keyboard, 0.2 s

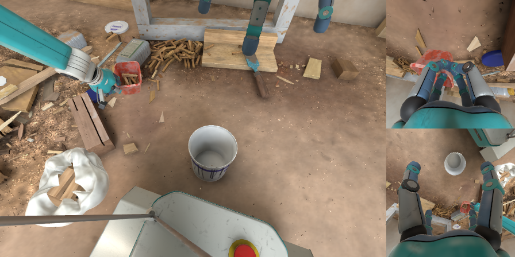R 84 113 253, 0 100 0, -94 0 33, 126, tips 0 -73 123, 72 0 123, 0 72 123, -72 0 123. L -285 491 513, 10 87 48, -55 46 -70, 1, tips 0 4 121, 7 0 123, 0 -10 124, -6 0 122. Camera 587, 0 83 56, 100 0 0

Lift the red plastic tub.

L> r1 x1
